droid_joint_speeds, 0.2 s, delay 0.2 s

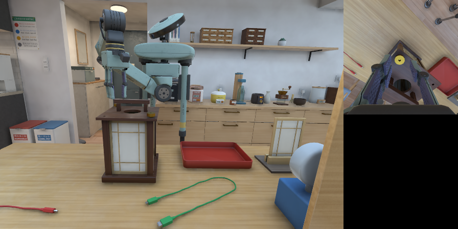R joints 65 120 -74 91 122 -103 166, 690 -91 1074, 0 0 -100, -74 67 0, 40. Torso joints 612. Base. Camera 1322 183 1159, -97 -10 -24, -11 99 3

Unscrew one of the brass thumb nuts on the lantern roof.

[0.02, -0.01, -0.07, 0.06, -0.01, 0.09, 0.00, 0.67, 0.000, 0.000, 0.000, 0.00]
